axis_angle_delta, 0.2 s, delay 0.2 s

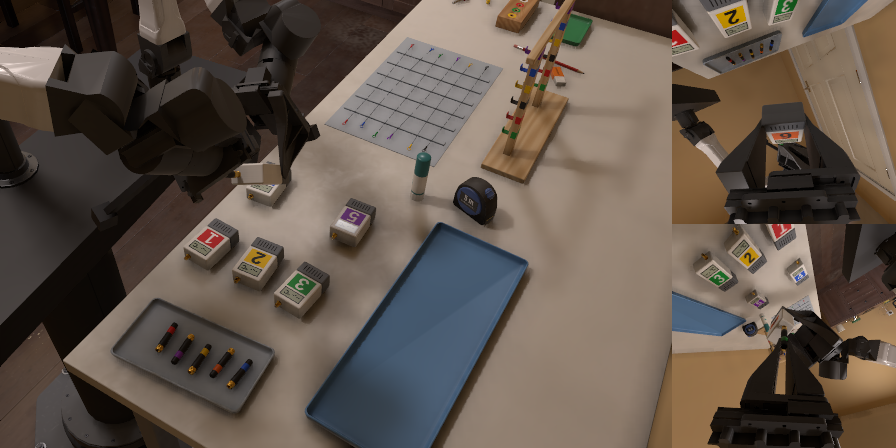R 388 -21 249, 10 77 -63, -75 47 46, 8. L 407 75 182, 26 -92 -29, 93 17 31, 49. Camera 755 -521 811, -25 63 -73, 91 41 4

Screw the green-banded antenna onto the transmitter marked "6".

right position: -0.1 -0.1 -0.1; rotation: 0.10 0.77 -0.64 45.9; gripper: 0.5
left position: -0.2 -0.1 0.0; rotation: -0.32 0.42 -0.85 0.5; gripper: 4.5
